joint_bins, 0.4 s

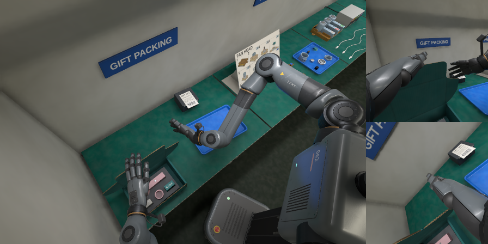R joints 72 51 -109 112 -4 -65 -137, 600 -45 1038, 71 64 -30, 47 -74 -47, 28, tips 58 103 74, 33 143 97, 6 153 101, -22 144 97. L joints 31 71 -58 95 -6 28 103, 570 147 1074, 2 -72 -70, -78 42 -45, 28, tips 58 -103 74, 33 -143 96, 6 -153 101, -22 -147 94. Torso joints 791. Base. Camera 383 272 1838, 21 -45 -87, -89 -46 2

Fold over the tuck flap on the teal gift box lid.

128 127 128 127 129 129 128 76 128 128 128 128 128 128 128 128 128 128 128 128 91 113 154 125 141 143 89 76 128 128 128 128 128 128 128 128 128 127 128 128 128 128 128 128
